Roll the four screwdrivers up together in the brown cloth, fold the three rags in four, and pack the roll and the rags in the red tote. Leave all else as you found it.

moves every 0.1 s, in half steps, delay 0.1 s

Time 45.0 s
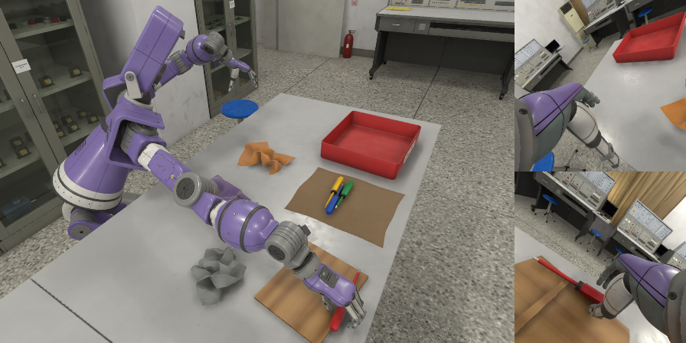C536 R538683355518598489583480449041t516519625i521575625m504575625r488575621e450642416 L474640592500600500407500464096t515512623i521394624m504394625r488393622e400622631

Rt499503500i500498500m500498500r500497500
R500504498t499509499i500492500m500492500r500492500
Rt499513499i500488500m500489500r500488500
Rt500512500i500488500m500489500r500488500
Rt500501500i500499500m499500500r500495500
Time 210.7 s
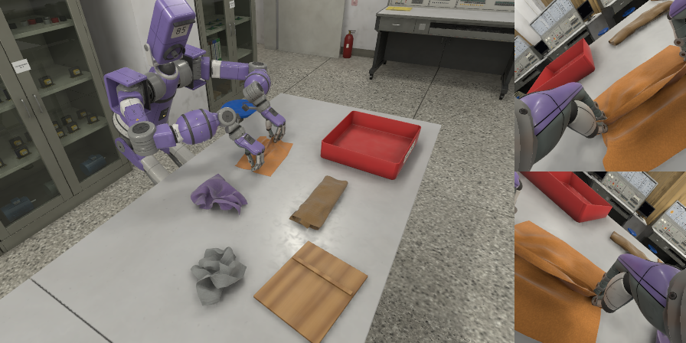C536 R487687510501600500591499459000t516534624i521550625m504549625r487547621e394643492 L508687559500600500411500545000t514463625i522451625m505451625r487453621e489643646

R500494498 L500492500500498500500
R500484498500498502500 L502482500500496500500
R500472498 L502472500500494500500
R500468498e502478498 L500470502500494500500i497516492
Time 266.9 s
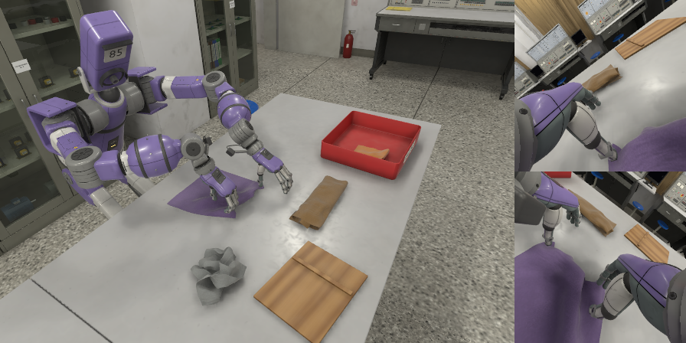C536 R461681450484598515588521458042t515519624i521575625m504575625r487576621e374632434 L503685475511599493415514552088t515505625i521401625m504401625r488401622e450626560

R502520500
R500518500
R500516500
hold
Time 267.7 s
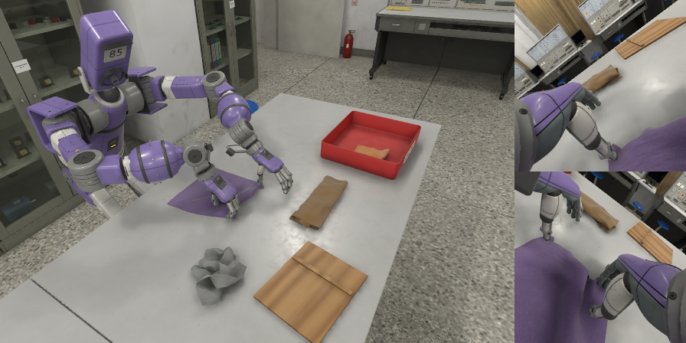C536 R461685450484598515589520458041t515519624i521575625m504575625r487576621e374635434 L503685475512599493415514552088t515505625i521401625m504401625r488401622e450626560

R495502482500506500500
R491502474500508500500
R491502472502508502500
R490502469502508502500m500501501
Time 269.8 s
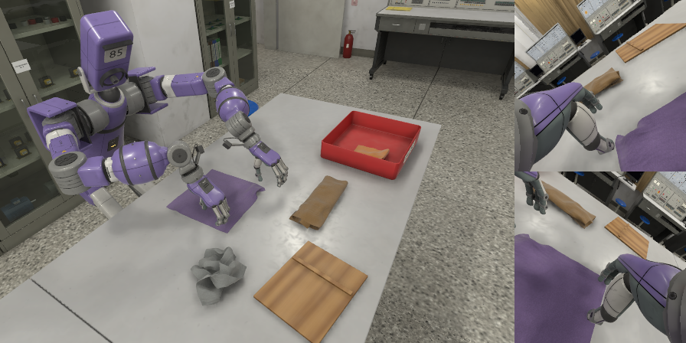C536 R454680438491599512583514446061t515510624i521585625m504587625r487584621e364632428 L499679477510599494415511552062t515490624i521414626m504412626r488416622e450622564

R467500520492498494500 L434498535504502506500t500503500i500499500m500502500r500499500
R467504520492500494500 L434502535506502506500
R469500520492500494500 L436500533506502506500
R469500520492498494500 L438500533504502508500e497482530
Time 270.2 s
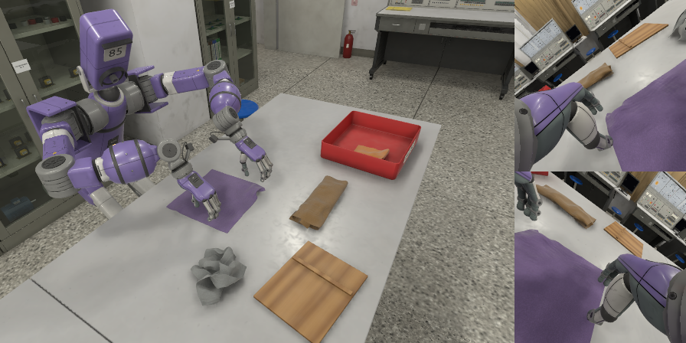C536 R447680443497600504584505446059t515510624i521584625m504583625r487584621e357632424 L483678485505600497416506554057t515488624i521417626m504416626r488416622e451617574

R469502518492498496500e479494489 L440502531504500508500e499484528
R473506515 L451506524
R481504511498500498500 L463510518502500502500
R486516509 L473522515
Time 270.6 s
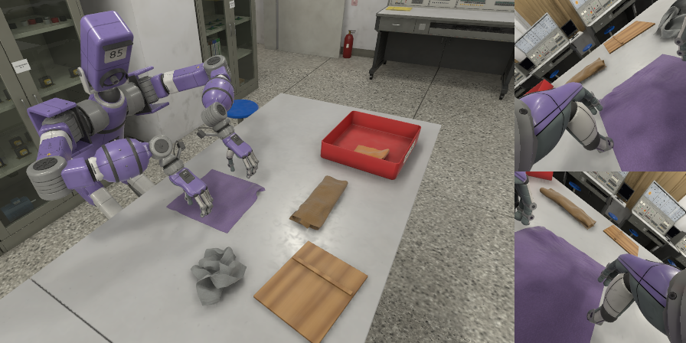C536 R442679446500600500585500447059t515510624i521584625m504583625r487584621e354631422 L473678490502600499416502554058t515489624i521416626m504416626r488416622e450615579

R490512505 L482516509
R494508504 L490510505
hold
hold
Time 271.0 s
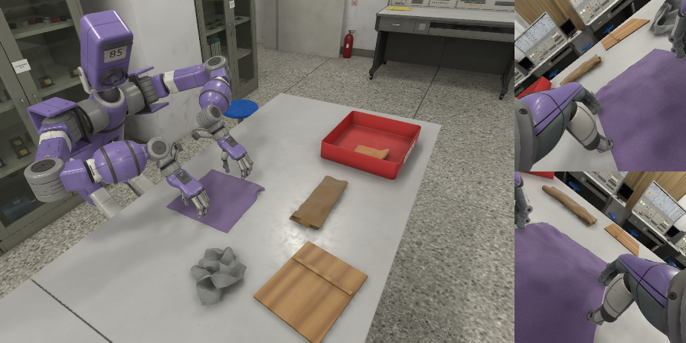C536 R439682447500600500584500446059t515510624i521584625m504583625r487584621e352632422 L468682492501600499416501554058t515489624i521416626m504416626r488416622e450617580

L500500500
hold
R502504496500498500500 L500504496
R502510492498496500500 L500510492500498500500
R503516488500494500500 L501516490500496500500
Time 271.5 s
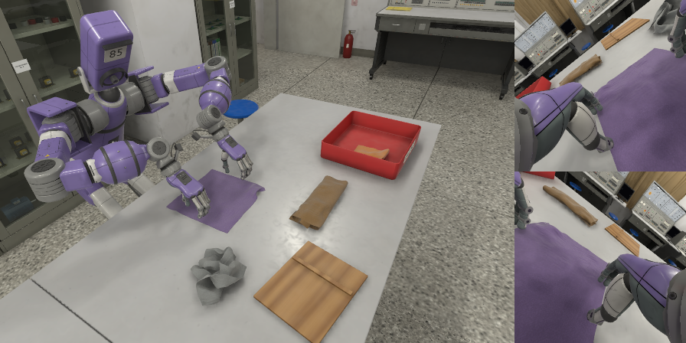C536 R439683447500600500585499448059t515510624i521584625m504583625r487584621e352633422 L468683492501600500416501554058t515489624i521416626m504416626r488416622e451617579

R503516488 L502516490500494500500
R502516492500498500500 L502514494
R502514498 L500514498
R500512500 L500514500
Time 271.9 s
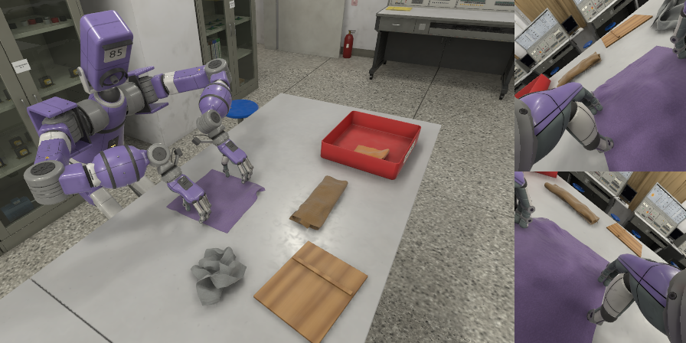C536 R440686445500600500586500449059t515510624i521584625m504583625r487584621e351635422 L469686490501600500414501551058t515489624i521416626m504416626r488416622e451619577

R500510500 L500512500
hold
R500506500
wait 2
Rt500505500i500495500m500495500r500495500 Lt500495500i500505500m500505500r500505500
hold
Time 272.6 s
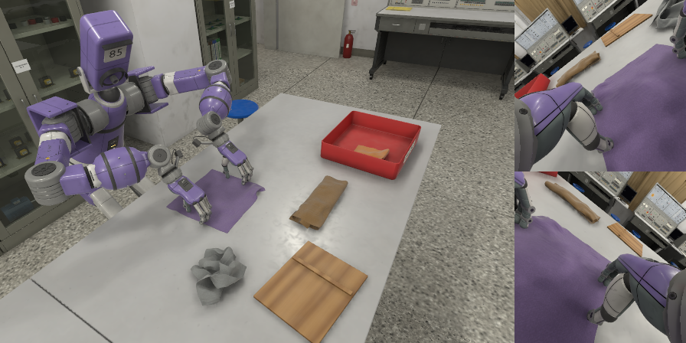C536 R440687445501600499586499449059t515510624i521584625m504583625r487584621e351635422 L469687490501600499414501551058t515490624i521416626m504417625r488416622e451620577

Rt500505500i500495500m500495500r500495500 Lm500505500r500505500
Rt500505500i500495500m500495500r500495500 Lt500495500i500505500m500505500r500505500
Ri500495500m500495500r500495500 Li500505500m500505500r500505500
Rt500505500i500495500m500495500r500495500 Lt500496500i500506500m500505500r500505500
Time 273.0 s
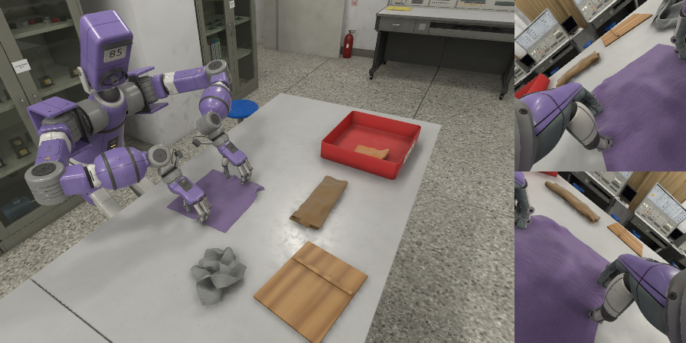C536 R440687445500600500586499449050t515513624i521578625m504578625r487578621e351635422 L469687490501600499414501551049t515486624i521422626m504422625r488422622e451620577

Ri500495500m500495500r500495500 Lt500496500i500506500m500505500r500505500
Rt500505500i500495500m500495500r500495500 Lt500495500i500506500m500505500r500505500
Ri500495500m500495500r500495500 Li500506500m500505500r500505500
Rt501505500i500495500m500495500r500495500 Lt501495500i500506500m500505500r500505500
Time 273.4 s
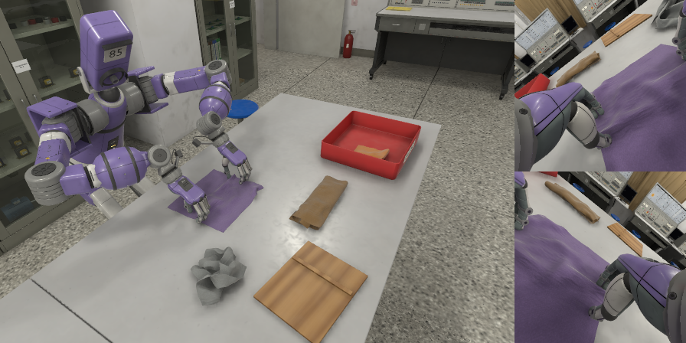C536 R440687445501600500586499449041t514516624i521572625m504571625r488571621e351635422 L469687490501600499414501551039t514483624i521429626m504428625r488429622e451620577

Rt501505500i500495500m500495500r500495500 Lt501495500i500506500m500505500r500505500
Rt500505500i500495500m500495500r500495500 Lt501495500i500506500m500505500r500505500
Rt500505500i500495500m500495500r500495500 Lt500495500i500507500m500505500r500506500
Rt500505500i500495500m500495500r500495500 Lt500495500i500507500m500505500r500506500
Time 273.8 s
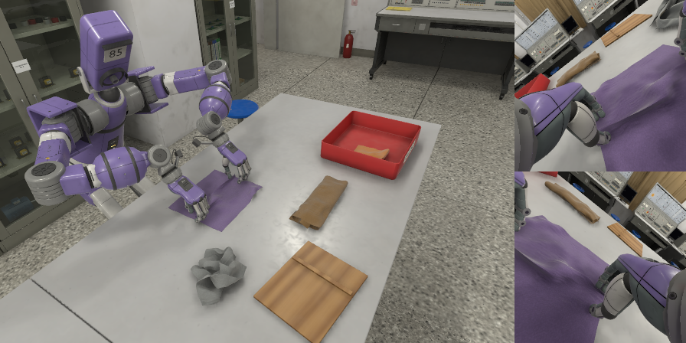C536 R440687445501600500586499449029t515521624i521566626m504564625r488564621e351635422 L469687490501600499414501551026t515477624i521436626m504435625r488436622e451620577

Rt500505500i500494500m500495500r500495500 Lt500494500i500507499m500505500r500506500
Rt500506500i500494500m500495500r500495500 Lt500494500i500507499m500505500r500506500
Rt500506500i500494500m500495500r500495500 Lt500494500i500506500m500505500r500506500
Rt500506500i500494500m500495500r500495500 Lt500494500i500505500m500505500r500506500
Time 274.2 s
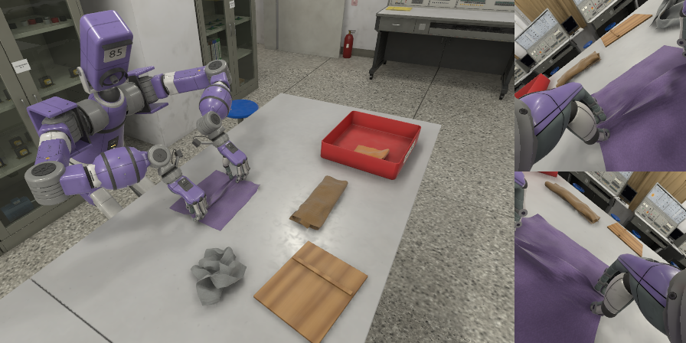C536 R440687445501600500586499449020t515525624i521560626m504559625r488559621e351635422 L469687490501600499414501551015t515473625i521444625m504441625r488443622e451620577

Rt500506500i500494500m500495500r500495500 Lt500494500i500505500m500505500r500506500
Rt500506500i500494500m500495500r500495500 L500506500t500493500i500506499m500505500r500506500
Rt500506500i500493499m500495500r500495500 Lt500493500m500505500r500505499
Rt500506500i500494499m500495500r500495500 Lt501493500m500505500
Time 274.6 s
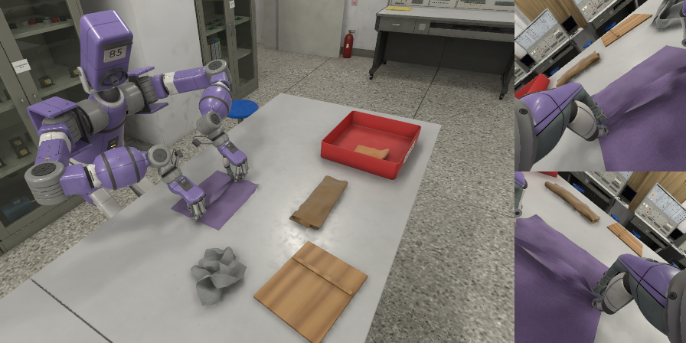C536 R440687445501600500586499449006t515532625i521552626m504552626r487552622e351635422 L468687490501600499414501551002t514466625i521450626m504448625r488451622e451620577

Rt501507500m500495500r500496500 Lt501496499i500502499m500503500
Rt501504499i500498499m500499499 Lt502486496i499509497m500503499
Rt502514496i499493497m500496498 Lt503476491i498515494m501506497
Rt503524491i498487494m500493496 Lt504470487i498519491m501507495
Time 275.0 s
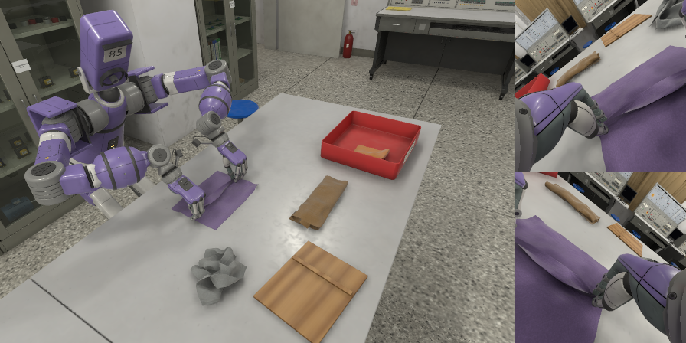C536 R440687445501600500586499449001t514533626i521549625m504549626r487547622e351635422 L468687490501600499414501551000t515465625i521449626m504451626r488453621e451620577

Rt504531488i498484493m501491496
Rm501492496 Li501518492
Lm500508496
hold
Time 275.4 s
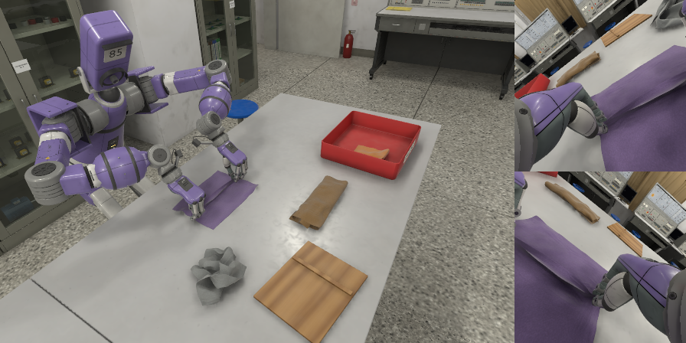C536 R440687445501600500586499449000t515535625i521548625m505548625r487547622e351635422 L468687490501600499414501551000t515464625i521450626m505450625r488453621e451620577

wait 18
R500506500 L502504500
hold
R500504500
L500502500
hold
hold
hold
R502494498 L500494500e496488498
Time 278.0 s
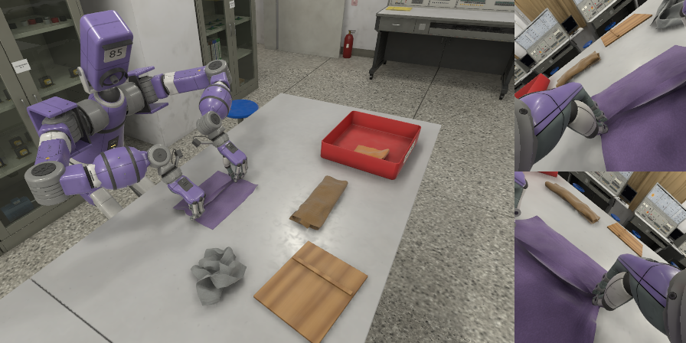C536 R440687445500600500586499449000t515535625i521548625m504548625r487547622e351635422 L468687490501600500414501551000t515464625i521450626m504451625r488453621e451620577

R502484498 L500484502
R502474498 L498474502
R502472500 L498470502500498502500
R504472500500498500500e504480502 L498472502
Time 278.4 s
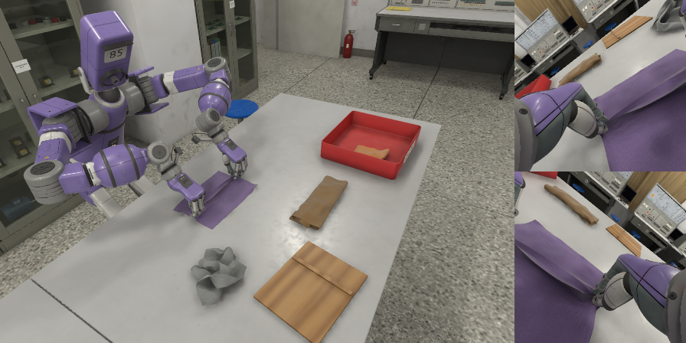C536 R440682445500600500586499449000t515535625i522548625m504547625r487547622e351633422 L468682491500600500414501551000t515464625i521450626m504451625r488453621e450616578

R506472500 L500472502502496500500
R512468499500494500500 L498470504502494500500
R518468499500488500500 L496468508500488500500
R530464500500482500500 L495464512500482500500
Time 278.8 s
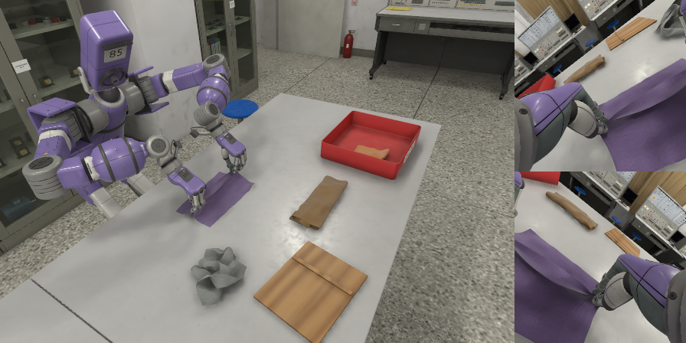C536 R443676445500600500589500454000t515535625i522548625m504547625r487547622e353630422 L468676492500600500412500547000t515464625i521450626m504451625r488453621e450613578

R538462500500476500500 L495460516500476500500
R544460498500472500500 L495460518500472500500
R546460498500472500500 L495460518500472500500e490470496
R548466500500470498500 L497468516500470500500
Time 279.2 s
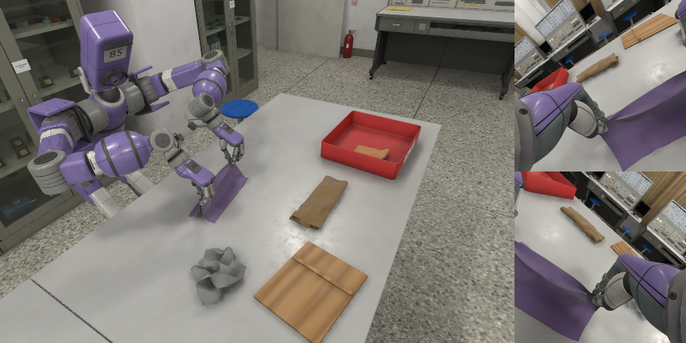C536 R450669444500600500595500469000t515535625i522548625m504547625r487547622e356628424 L467669495500600500405500532000t515464625i521450626m504451625r488453621e449610578

R552474503500470498500 L497476512502470498500
R556484505500468496500 L500482508502468498500
R558488505500468496500 L500488506500468496500
R558494505500468496500 L500492506500468496500
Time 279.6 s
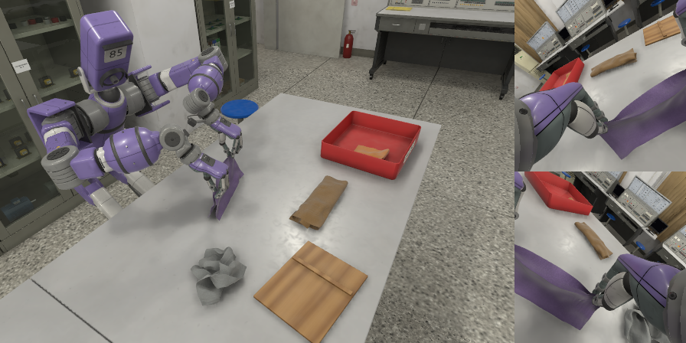C536 R461664445501600500599499490000t515535625i522548625m504547625r487547622e363627428 L466664497501600500401501510000t514464625i521450626m504451625r488453621e447606575

R560490507500468496500e548500534 L500492506500468496500
R560492505500468496500e552498541 L500492506500468496500
R556490505498470496500 L500492506500470496500
R544494504498476496500 L500492504500476498500
